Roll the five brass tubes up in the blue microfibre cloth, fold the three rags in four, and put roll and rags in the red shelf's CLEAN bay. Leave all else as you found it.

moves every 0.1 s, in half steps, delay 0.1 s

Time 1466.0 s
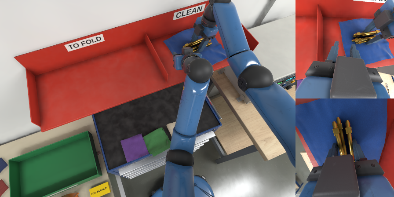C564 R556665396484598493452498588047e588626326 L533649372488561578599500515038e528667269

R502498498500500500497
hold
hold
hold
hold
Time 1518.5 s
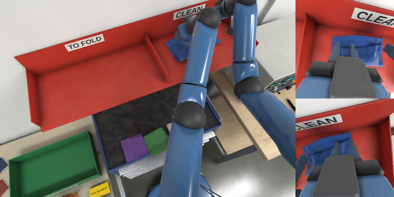C564 R570648420479585549592500539030e594648330 L535648400477579557593500537030e531628293

R500494502502500502500 L498494500502502502500
hold
hold
L500498500
hold
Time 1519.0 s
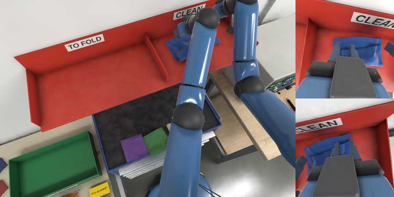C564 R570647421479584551592500538030e594648330 L534647400478578559594501535030e531630293

hold
hold
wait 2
R497504506502500500508 L494504505502500500508
R491508515504500500500 L489510509504498500500
R486514521506500501500 L481516514504496502500
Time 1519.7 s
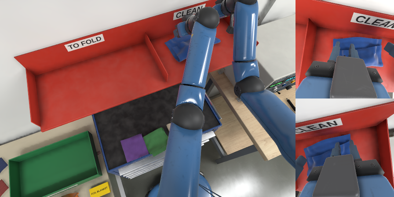C564 R570647422479583551592500538030e594648330 L533647401478577559594500535030e530630293

R484516527506500503500 L478518518506496501500
R486520525506500503500 L480520518506496501500
R488520521506500501500 L483522514504496502500
R491524515 L487522509504498502500
R493524511 L491522507
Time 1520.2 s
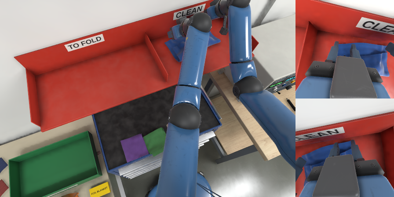C564 R566652428477580555592500538038e593648330 L528652405474574562592500538038e528630293

R495524509502500502500 L493524507502498500500
R495522507 L493524507
R497520506502500500500 L495520507
R497514506 L496514504
R498506502
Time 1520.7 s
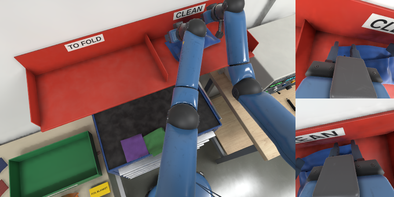C564 R565659431477579557592500538038e593650329 L526659408473573563592500540038e527631294

hold
hold
hold
hold
R500502500 L500502500
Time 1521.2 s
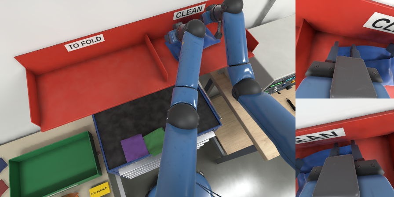C564 R564660431477579557592500538038e593650329 L526660408473573563592500540038e527631294

R500506502 L500504502
R500508502 L502506502502498502500
R500508502500500502500 L502508502
R500508500 L504510500
R500508498 L502506500
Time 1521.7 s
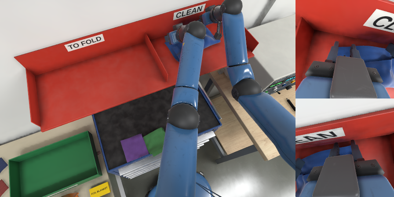C564 R564661432476579557592500538038e593651329 L526661408472573563592500540038e528631294

R500506498 L502506500
R498504500 L500504500
L500502498
hold
hold
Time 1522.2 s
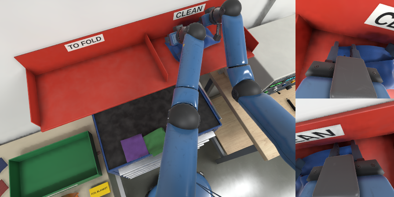C564 R564663432476579557592500538038e593651328 L526663408472573563592500540038e528631293

R502500498 L500500500
R502504498 L500502500
R500508500 L500502500
R500510500 L500504498
R500512500
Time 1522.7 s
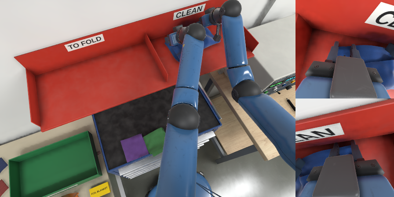C564 R564664432476579557592500538038e593652328 L526663408472572563592500540038e528631293

hold
R500512500
hold
hold
R498514500498500500497 L502502504498500500497
R496514498 L504504504
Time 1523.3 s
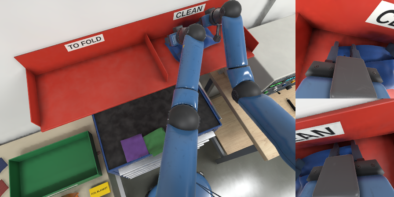C564 R564664432476578558592500538038e593652328 L526664408472573563592500540038e528631293

R494514497 L507506505
R492514497498500498497 L505506506500500500497
R492516499498500498497 L505506506
R492516499496500500497 L505506506500500500497
R492516497496500500497 L507508507
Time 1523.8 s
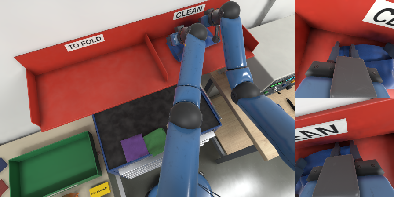C564 R563664431476578558592500538031e593653327 L528664409472572563592500540030e528627294

R492516499496500498497 L507508507500500500497
R494514501496500498497
R496514500498500500497 L500508504498500498497
R498516502498500500497
R498516502496500500497 L498508504498500500497
